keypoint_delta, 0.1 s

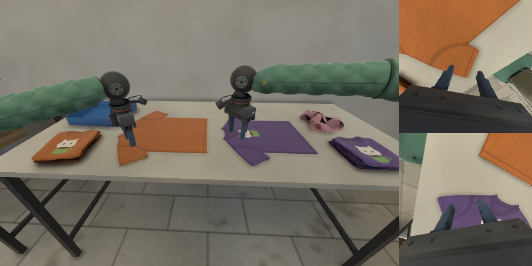R 149 340 547, 1 100 0, -58 1 82, 53. L -269 353 516, 0 100 1, 58 0 -81, 53. Base. Camera 443, 0 53 85, 100 0 0

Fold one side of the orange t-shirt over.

R473510504487501500510500500 L493507495489499500513499500 B500500500
